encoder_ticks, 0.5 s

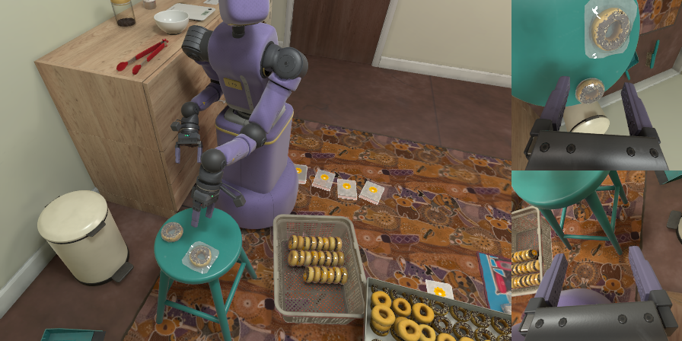R joints -18 1 1 134 -152 49 -26, 326 -104 482, 71 35 -62, 34 -93 -13, 68. L joints 52 -12 0 82 -10 -89 87, 539 91 516, 41 -4 -91, 91 -8 42, 57. Torso joints 24. Camera 978 451 1252, -65 -29 -70, -43 90 2
1842,2055,2054,3576,320,2608,1752,68,2644,1906,2045,2983,1930,1037,3039,57,24

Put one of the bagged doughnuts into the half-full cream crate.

1842,2055,2055,3575,320,2608,1752,68,2680,1950,2084,2803,1969,1192,3018,57,24
